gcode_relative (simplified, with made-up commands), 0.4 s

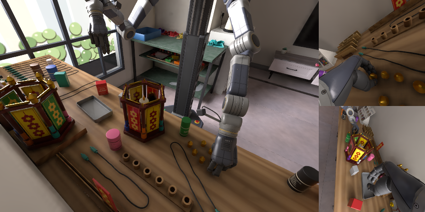R 528 -244 1051, 0 0 -100, 71 71 0, 8, tips 15 36 124, 24 58 126, 7 58 125, -10 40 66, -21 39 60. L 694 359 795, 0 0 -100, -98 -18 0, 12, tips 15 -31 124, 24 -58 124, 6 -59 125, -10 -43 56, -22 -42 51. Base. Camera 1040 301 1307, -69 -34 -64, -47 88 4

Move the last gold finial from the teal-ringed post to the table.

T1 G91 G1 X0.0 Y0.0 Z0.0 A0.0 B0.0 C0.0 S7.7
T2 G91 G1 X0.0 Y0.0 Z0.0 A0.0 B0.0 C0.0 S34.1
T2 M100 (thumb) -0.1 12.8 0.2
T2 M100 (index) 0.0 -13.8 0.8
T2 M100 (middle) 0.0 -13.0 0.1
T2 M100 (ring) 0.4 0.0 3.3
T2 M100 (little) -0.1 1.5 1.6
